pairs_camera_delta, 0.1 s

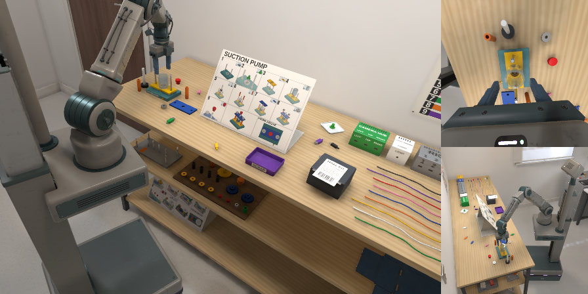R -268 -361 1437, -8 79 61, 57 -47 67, 66. Base. Camera 751, 7 -78 -62

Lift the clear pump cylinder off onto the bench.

position x=-2 y=+23 z=+20 | base forward=+0 left=+0 turn_left=+0.0
